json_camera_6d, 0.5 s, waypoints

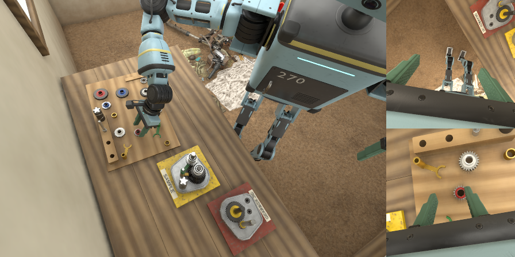R -226 1 868, -51 59 62, -47 -80 38, 51. L 475 88 506, -9 47 88, -94 -34 9, 110. Base. Camera 1624, 9 -47 -88
{"right": {"position": [-0.226, 0.001, 0.868], "rotation": [-0.718, 0.097, -0.689, -0.470, -0.798, 0.378], "gripper": 0.051}, "left": {"position": [0.475, 0.088, 0.506], "rotation": [-0.341, 0.814, -0.470, -0.936, -0.342, 0.088], "gripper": 0.110}, "base": [0.000, 0.000, 0.000]}

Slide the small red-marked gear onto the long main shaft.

{"right": {"position": [-0.241, -0.003, 0.893], "rotation": [-0.718, 0.095, -0.689, -0.468, -0.799, 0.377], "gripper": 0.051}, "left": {"position": [0.475, 0.088, 0.506], "rotation": [-0.341, 0.814, -0.470, -0.936, -0.342, 0.088], "gripper": 0.110}, "base": [0.000, 0.000, 0.000]}
